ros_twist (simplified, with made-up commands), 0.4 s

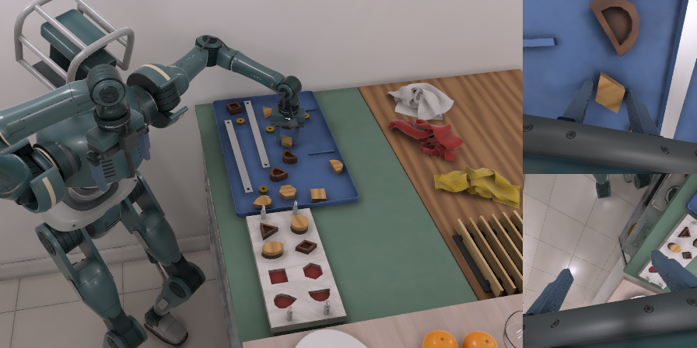R 325 -136 443, 0 0 -100, 0 100 0, 110. L 252 574 26, 0 -1 -100, -84 -54 0, 48. Base. Camera 1082 -656 1239, -44 58 -68, 79 61 0

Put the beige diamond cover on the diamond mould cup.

right_twist: {linear: {x: 0.000, y: 0.000, z: 0.000}, angular: {x: 0.00, y: 0.00, z: 0.00}}
right_gripper: {position: 0.110}
left_twist: {linear: {x: 0.000, y: 0.000, z: 0.000}, angular: {x: 0.00, y: 0.00, z: 0.00}}
left_gripper: {position: 0.024}
cmd_vel: {linear: {x: 0.000, y: 0.000}, angular: {z: 0.000}}
